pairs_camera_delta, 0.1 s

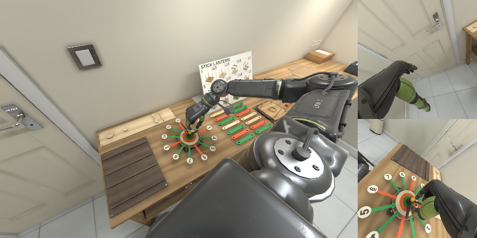R 72 42 648, -1 67 74, -95 23 -22, 12, tips 15 28 125, 15 65 125, 6 44 74, -10 40 66, -22 39 59. L -571 305 79, 0 67 74, 66 56 -51, 96, tips 15 12 123, 21 -106 124, 4 -106 125, -13 -107 122, -28 -104 102. Base. Head -41 48. Camera 607, 0 -67 -74

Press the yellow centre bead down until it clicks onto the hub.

R: position x=+3 y=-14 z=-19 rotation rx=-0.1 ry=+0.4 rz=+0.3 grip=+26 thumb thumb_x=+0 thumb_y=-18 thumb_z=+0 index index_x=+0 index_y=+19 index_z=+0 middle middle_x=+0 middle_y=+0 middle_z=+0 ring ring_x=+0 ring_y=+0 ring_z=+0 little little_x=+0 little_y=+0 little_z=-1 | L: position x=+0 y=+0 z=+0 rotation rx=+0.0 ry=+0.1 rz=-0.1 | base forward=+0 left=+0 turn_left=+0.0
